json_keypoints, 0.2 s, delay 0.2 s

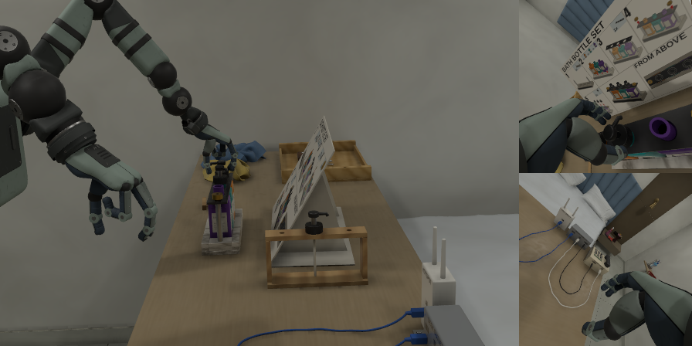R 473 -363 307, -1 1 -100, 98 -19 -1, 55, tips 12 6 104, 20 73 105, 5 73 106, -8 34 56. L 465 432 182, -1 0 -100, -82 -57 1, 47, tips 13 -10 105, 20 -69 105, 6 -69 105, -8 -33 56. Base. Camera 760 -1199 603, -12 96 -26, 99 11 -5
{"right": {"points": [473.3, -363.3, 426.7, 435.9, -355.5, 307.0, 509.2, -369.9, 306.4], "thumb": [12.0, 5.6, 104.4], "index": [20.1, 73.2, 105.4], "middle": [4.8, 72.7, 105.6], "ring": [-8.1, 33.8, 55.5]}, "left": {"points": [466.2, 432.2, 302.2, 437.9, 412.9, 182.4, 492.5, 451.2, 181.9], "thumb": [12.6, -9.6, 104.6], "index": [19.9, -68.6, 105.5], "middle": [5.6, -69.0, 105.4], "ring": [-8.2, -33.5, 55.8]}, "base": [0.0, 0.0, 0.000]}

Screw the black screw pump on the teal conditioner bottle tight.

{"right": {"points": [473.3, -362.2, 427.1, 435.6, -354.5, 307.4, 509.1, -368.9, 306.8], "thumb": [12.2, 6.2, 105.1], "index": [20.1, 72.9, 105.4], "middle": [4.8, 72.3, 105.7], "ring": [-8.1, 33.8, 55.6]}, "left": {"points": [465.9, 432.4, 279.7, 437.5, 413.0, 160.0, 492.2, 451.1, 159.4], "thumb": [12.9, -9.2, 104.6], "index": [19.9, -68.8, 105.5], "middle": [5.5, -69.3, 105.5], "ring": [-8.2, -33.4, 56.2]}}
